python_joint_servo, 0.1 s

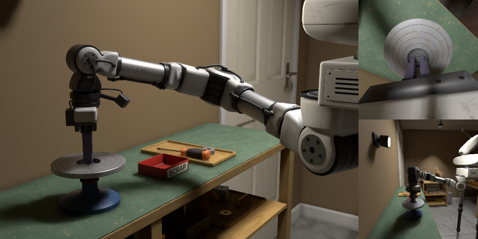R joints 23 102 -77 91 -78 102 -156, 726 215 115, 1 1 -100, -73 69 0, 10. Torso joints 571. Base. Camera -30 855 405, 60 -78 -21, -79 -61 -1
arm.servo_j([0.402, 1.776, -1.342, 1.588, -1.360, 1.780, -2.725])
arm.gripper.move(0.010)
torso.move(0.571)
base.move(0.000, 0.000, 0.000)

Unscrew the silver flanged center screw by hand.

arm.servo_j([0.407, 1.808, -1.371, 1.588, -1.334, 1.753, -2.251])
arm.gripper.move(0.025)
